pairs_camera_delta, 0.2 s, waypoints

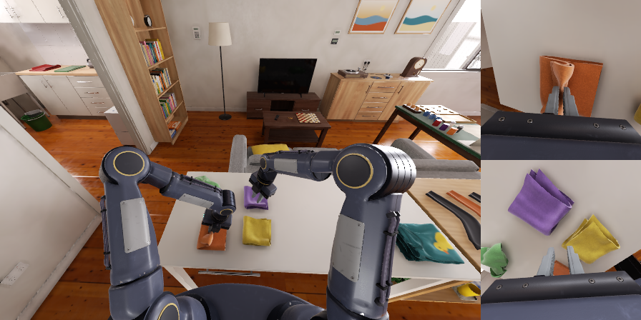R 74 170 722, -18 73 66, 62 60 -50, 22. L -124 306 703, -32 70 63, 94 27 18, 8. Base. Camera 1596, 0 -75 -66

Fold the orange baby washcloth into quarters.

R: position x=+0 y=+0 z=+0 | L: position x=+7 y=+7 z=+6 rotation rx=+0.4 ry=-1.4 rz=+1.5 grip=-3
